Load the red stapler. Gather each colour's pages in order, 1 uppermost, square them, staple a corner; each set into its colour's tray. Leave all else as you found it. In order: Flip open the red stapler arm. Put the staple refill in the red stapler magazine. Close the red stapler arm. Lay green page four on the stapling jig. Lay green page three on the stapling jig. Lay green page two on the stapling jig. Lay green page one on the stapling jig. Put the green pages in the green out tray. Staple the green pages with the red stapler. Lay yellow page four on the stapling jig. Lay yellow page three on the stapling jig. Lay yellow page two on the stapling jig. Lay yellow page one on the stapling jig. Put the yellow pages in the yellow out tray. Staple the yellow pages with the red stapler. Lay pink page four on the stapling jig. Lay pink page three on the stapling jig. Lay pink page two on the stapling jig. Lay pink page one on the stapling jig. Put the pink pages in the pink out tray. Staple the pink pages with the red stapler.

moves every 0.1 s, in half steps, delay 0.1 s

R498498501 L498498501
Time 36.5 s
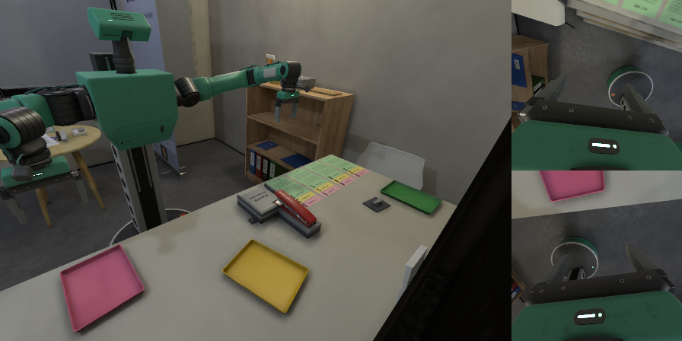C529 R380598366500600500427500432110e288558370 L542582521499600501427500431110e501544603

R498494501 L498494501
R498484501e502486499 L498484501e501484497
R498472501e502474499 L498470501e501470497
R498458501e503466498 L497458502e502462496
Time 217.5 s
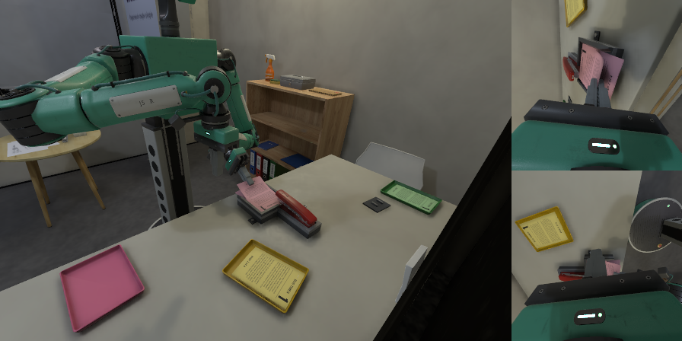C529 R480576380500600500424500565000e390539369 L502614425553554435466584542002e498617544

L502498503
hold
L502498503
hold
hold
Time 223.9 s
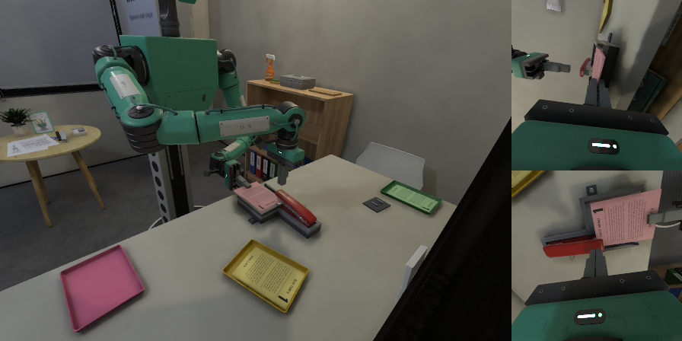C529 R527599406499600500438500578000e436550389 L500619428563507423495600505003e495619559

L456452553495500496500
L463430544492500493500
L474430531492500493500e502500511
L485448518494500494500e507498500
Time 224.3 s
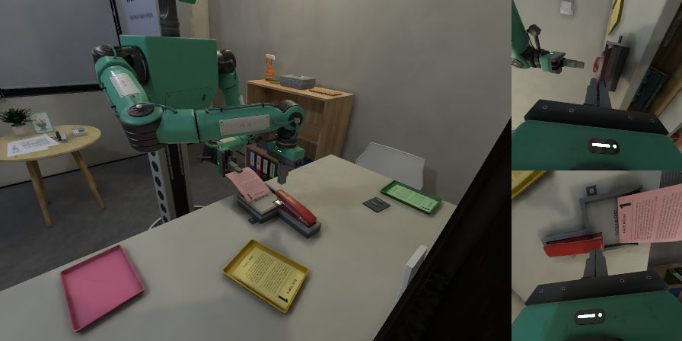C529 R527599406499600500438500578000e436549389 L491608439563503422498600502003e491620566

L493470508
hold
hold
hold
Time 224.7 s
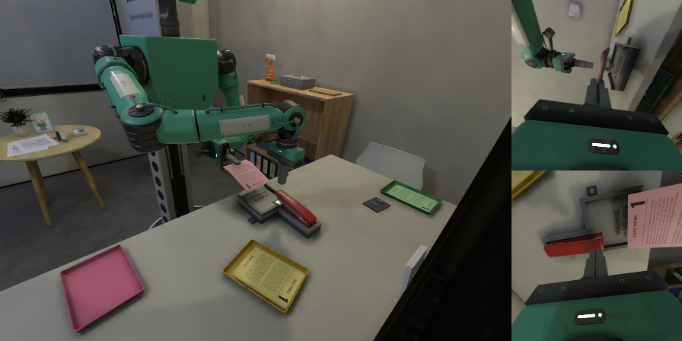C529 R527599406499600500438500578000e436550389 L490603440563500422500600500003e492620567

hold
hold
L498498501
L497498499
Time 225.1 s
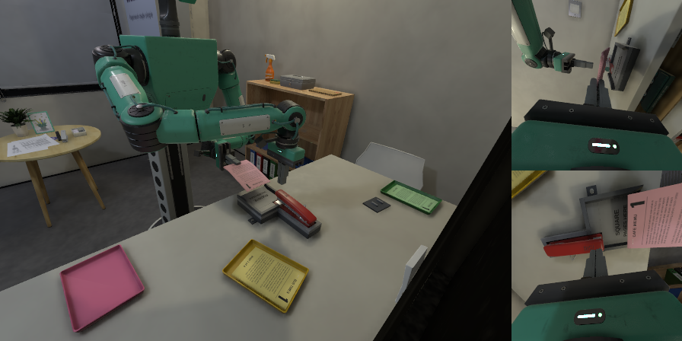C529 R527599406499600500438500578000e436550389 L490603440563500422500600500003e492620567

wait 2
R498498501
hold
R497496499 L498496501
R495484499 L496480498501496502500
R489470497 L493462492503490505500
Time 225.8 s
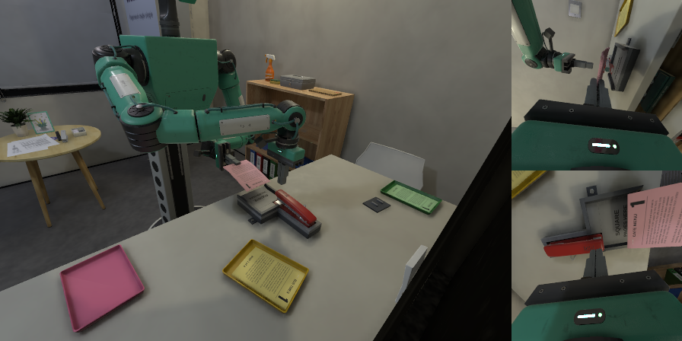C529 R526598406499600500438500578000e436549388 L490602440563501423500600501003e491621565

R476454491 L486446483509480511500
R460446482500498500500 L480440473512472514500
R438454464502496499500 L478456469512472514500
R419466447502494499500e425486453 L481476474511478512500e441496418
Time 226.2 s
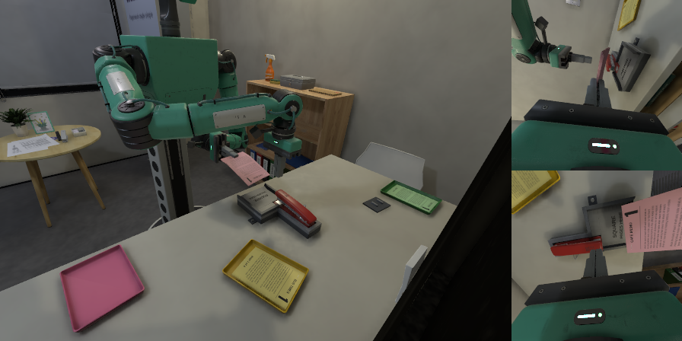C529 R522590404499600500437500578000e432546385 L488592436573510432492600506003e480623553

R409476442500492500500e411488454 L488490486506488506500
R405478439500492500500e407490459 L496496498501496502500
R403480440501492502500e401492465
R405480439500492500500e405488471
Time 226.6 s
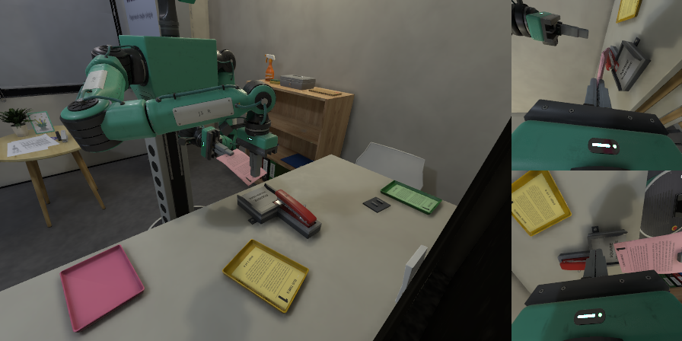C529 R502584391500600500433500574000e412544375 L485589432579517441486598510003e471622542

R405480439500492500500
R404480437501492502500
R405480439499492503500
R411482445498492501500
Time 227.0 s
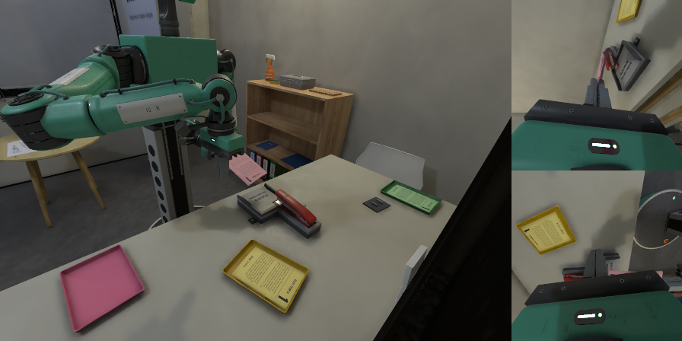C529 R481580377501600500428500570000e390541370 L485589432579517441486598510003e472622542

R432486458500494500500
R456490472500496500500
R480494489
R495496499
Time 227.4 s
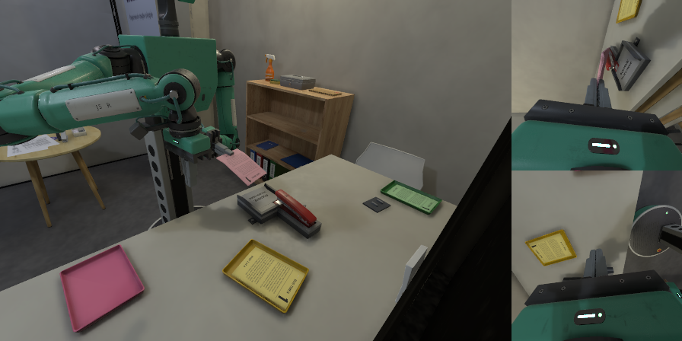C529 R465577367501600500425501566000e374539369 L485589432579517441486598510003e472622542

hold
hold
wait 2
R501496506 L500498504
hold
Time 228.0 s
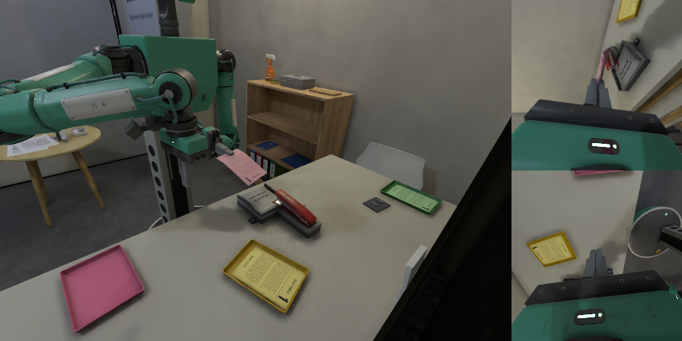C529 R464577366500600500425500566000e373539369 L485589432579517441486598510003e472622542

L502498503
hold
hold
hold
B500498499
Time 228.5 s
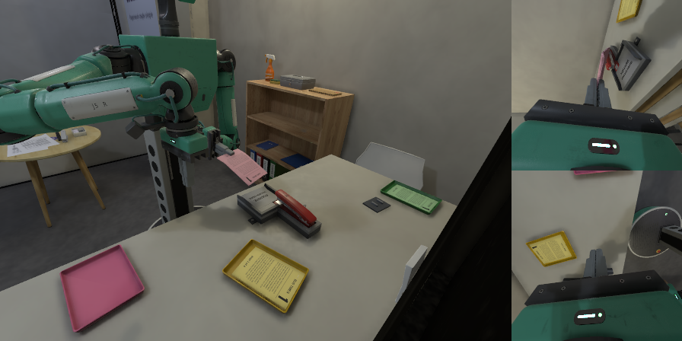C529 R464577367500600500425500566000e373539369 L485589432579517441486598510003e472622542

B500491497
B500480495
B500470492
B499461489
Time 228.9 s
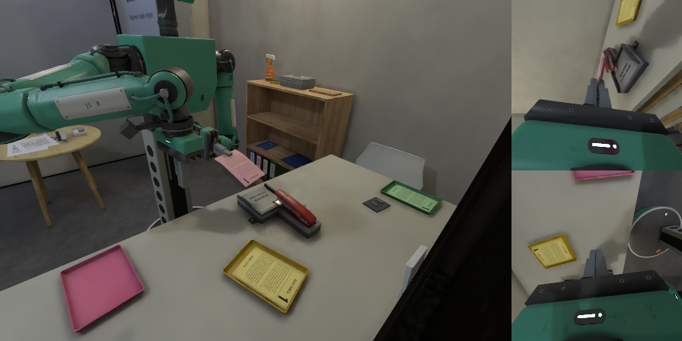C529 R461576364500600500426500567000e369539366 L482589429578517440486598510003e469622538

B499453487
B499446485
B499442483
B499439482
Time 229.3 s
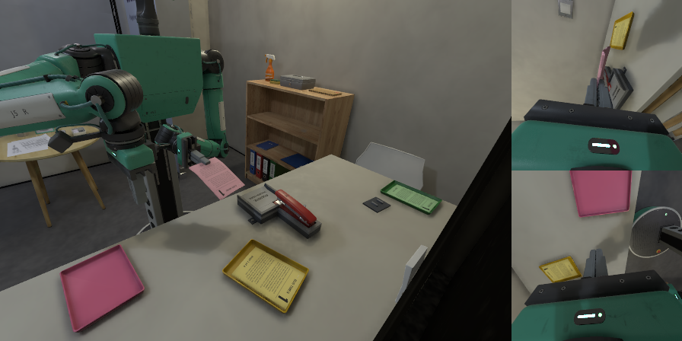C529 R437576344500600500429500570000e342539349 L461589408575517437486598511003e451622515

B499437482
B499435482
B499438483
B499442483
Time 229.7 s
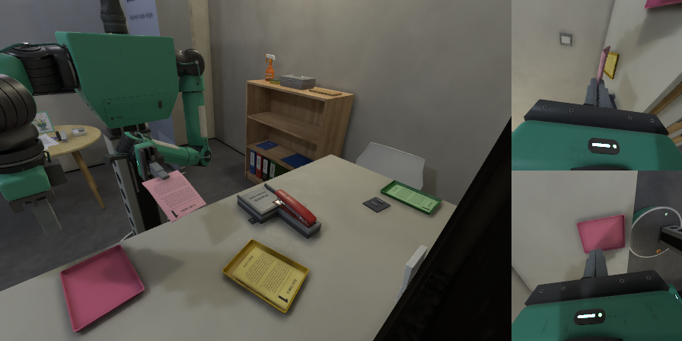C529 R411577324500600500432500574000e321539336 L438589387572517433487598512003e437622498

B499446484
B499453487
B499461489
B499468491
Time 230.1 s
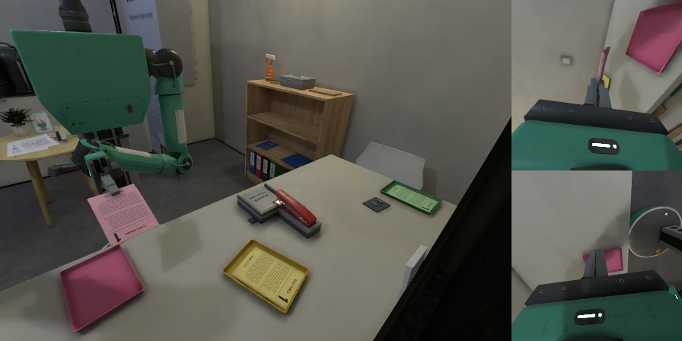C529 R385577306501600500436500577000e296539323 L415589368569517430488598512003e419622479

B500479494
B500489497
hold
hold
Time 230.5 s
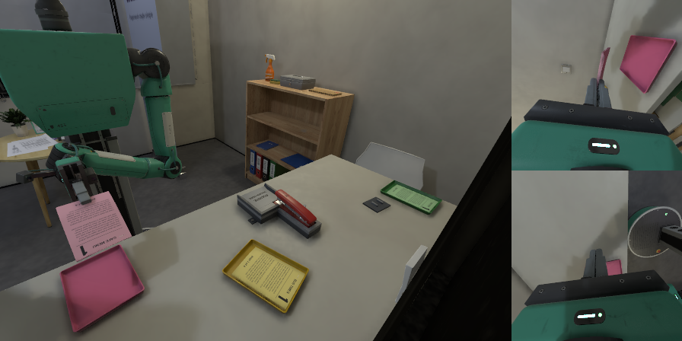C529 R374577299501600500438500578000e285539317 L405589360568517428488598513003e412622471

hold
hold
hold
hold
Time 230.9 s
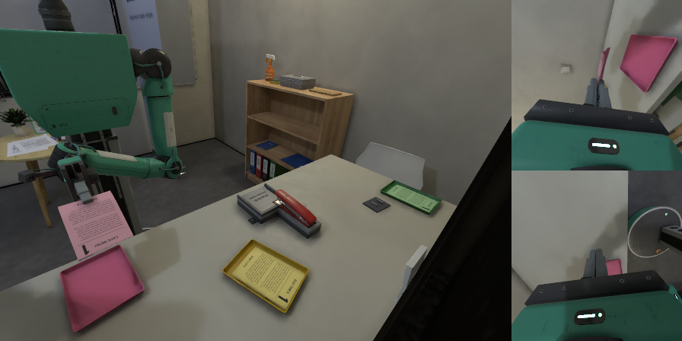C529 R374576300500600500437500578000e285539317 L406589361567517428488598512003e411622471

hold
hold
Le509498492
Le529494483
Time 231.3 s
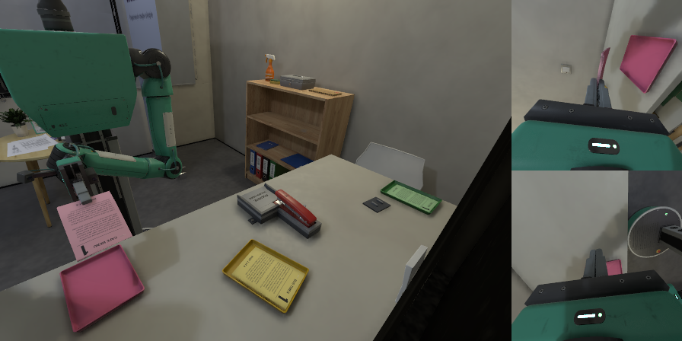C529 R374577299500600500438500578000e285539317 L406589360568517428488598512003e411622471

L498498501e542490476
L500500500e541488474
R499498503 L500512493e524492482
L499530482501500502500e507496489
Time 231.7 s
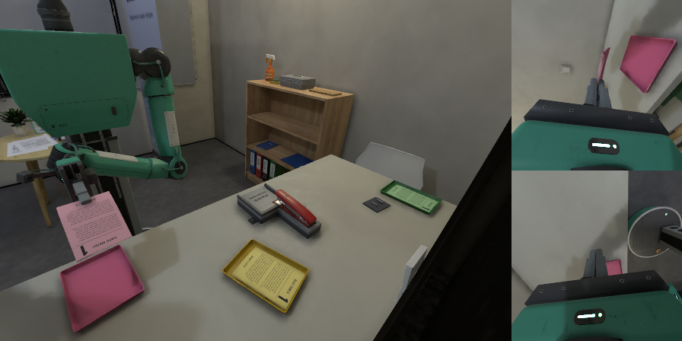C529 R374577299500600500437500578000e285539317 L406589360568517428488599512003e419620467

L498552464504500502500
L498570453505500504500
L505576453508502509500
L512574461512502514500
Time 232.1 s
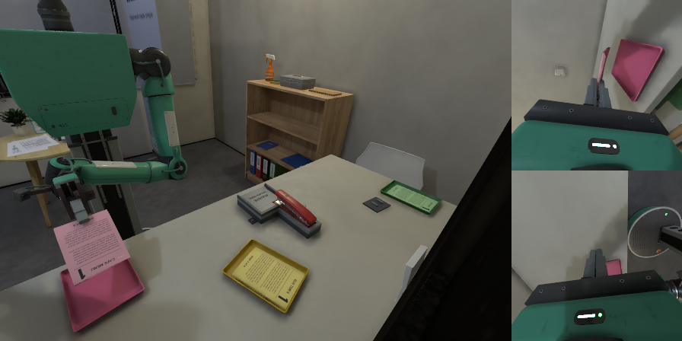C529 R374577299500600500437500578000e285539317 L405603351567521429486598515003e418619463

L516566472519500517500
L518556483525500523500
L512542489527502526500
L506530494524502525500e491494480
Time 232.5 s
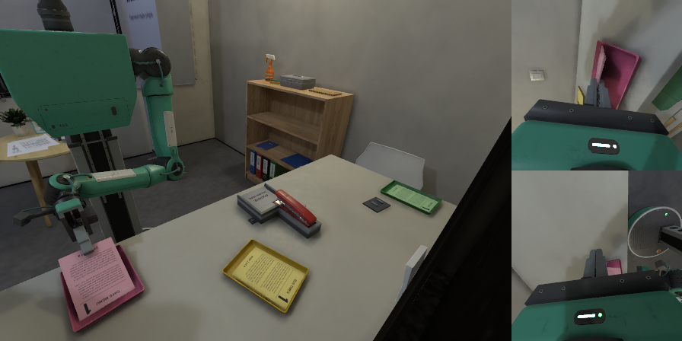C529 R374577299500600500437500578000e285539317 L409616345564538433474593528003e416619462

L503518498518500520500
L503508501514500513500
hold
hold
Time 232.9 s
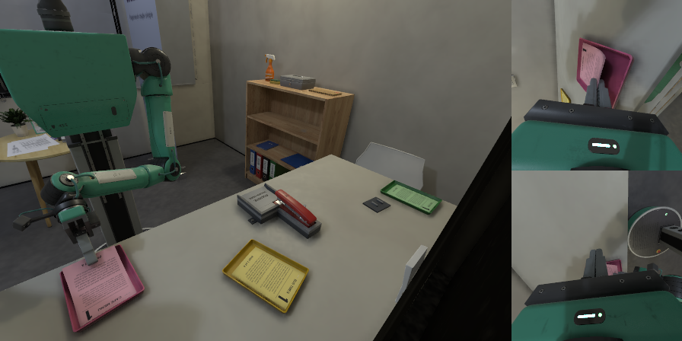C529 R374577299500600500437500578000e285539317 L410621344556556440461583541003e414618459

hold
hold
L499498503500500500511
hold
hold
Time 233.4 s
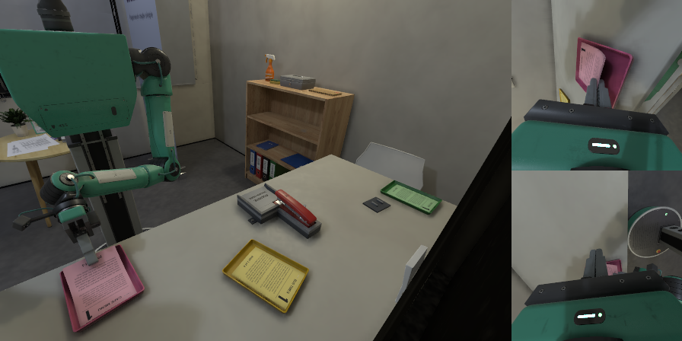C529 R374577299500600500437500578000e285539317 L410621344556557440461582542014e413618458

hold
L499496505
L488492516
R500498504500500500540 L475484528
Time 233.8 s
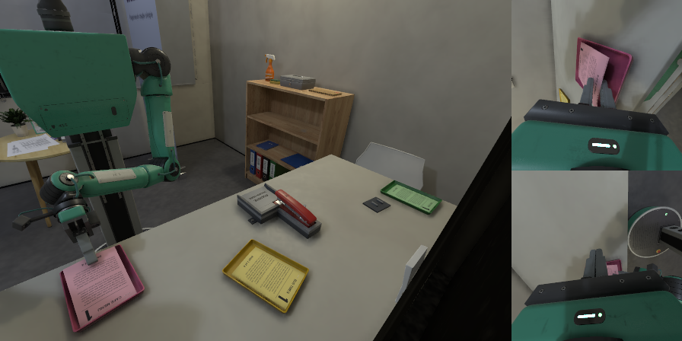C529 R374577299500600500437500578000e285539317 L409620344556557440461582542014e413618458

R500498504500500500540 L460458544496500498500
R499496503500500500540 L452428553493500495500
R499496503500500500536 L456400548490498490500
L466386538485498486540e505490472
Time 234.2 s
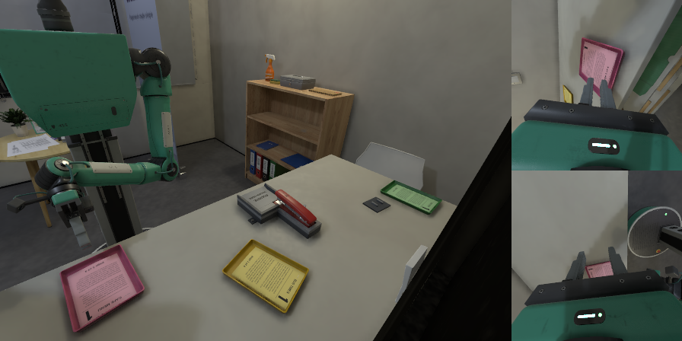C529 R374577299500600500437500578052e285539317 L401611353557555438463584540014e410620462

L478402526485500486540e527484459
L488434516490500490540e526484464
L496464509495500496527e511490480
Le502496492
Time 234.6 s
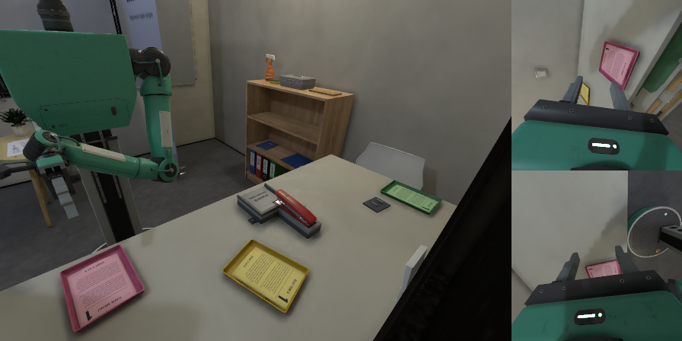C529 R374577299500600500437500578069e285539317 L396592358561543434470590531062e413617455

hold
L499498503
hold
hold
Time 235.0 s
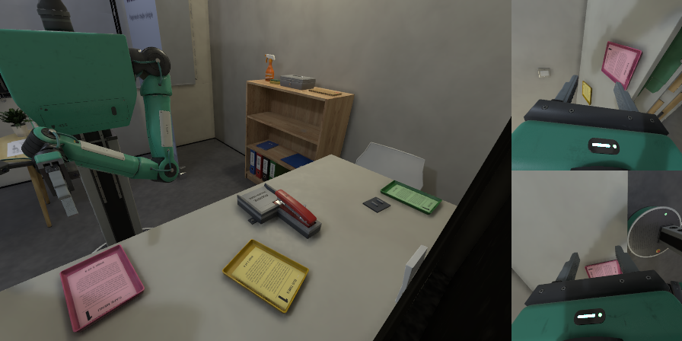C529 R374577299500600500437500578069e285539317 L396590359562543434471590531070e413617455

hold
hold
hold
hold
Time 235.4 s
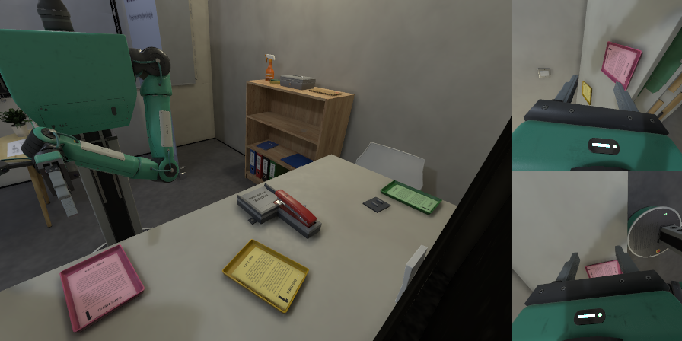C529 R374577299500600500437500578069e285539317 L396590359562543434471590531070e413617455

hold
hold
hold
hold
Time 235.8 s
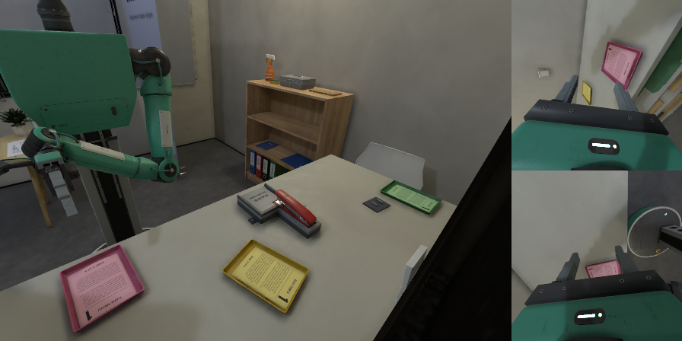C529 R374577299500600500437500578069e285539317 L396590359562543434471590531070e413617455

done
